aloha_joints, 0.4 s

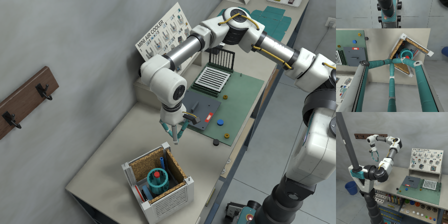R joints 110 6 -93 83 -73 96 -163, 442 118 389, 2 -9 -100, 51 86 -6, 2, tips 0 -6 199, 7 4 199, -7 4 199. Torso joints 492. Base. Camera 148 586 1217, 36 -52 -78, -87 -49 -7
[1.923, 0.099, -1.626, 1.441, -1.269, 1.679, -2.841, 0.01, 0.000, -0.006, 0.199, 0.007, 0.004, 0.199, -0.007, 0.004, 0.199, 0.492, 0.000, 0.000, 0.000]

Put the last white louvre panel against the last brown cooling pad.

[1.901, 0.250, -1.658, 1.561, -1.300, 1.636, -2.643, 0.22, 0.000, -0.028, 0.199, 0.024, 0.014, 0.199, -0.024, 0.013, 0.199, 0.492, 0.000, 0.000, 0.000]
